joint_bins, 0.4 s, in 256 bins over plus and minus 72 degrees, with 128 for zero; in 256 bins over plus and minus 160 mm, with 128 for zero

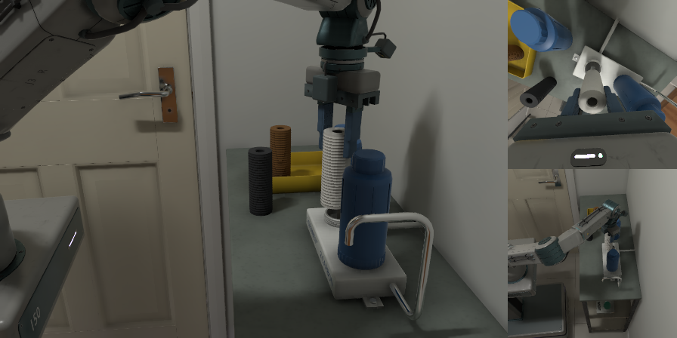R joints 32 55 75 86 -53 80 -163, 610 88 1030, -1 -1 -100, 48 -88 0, 42. Torso joints 533. Base. Camera 393 -563 1260, 12 92 -37, 99 -13 -2

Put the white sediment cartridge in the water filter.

124 130 126 122 127 130 126 87 128 128 128 128
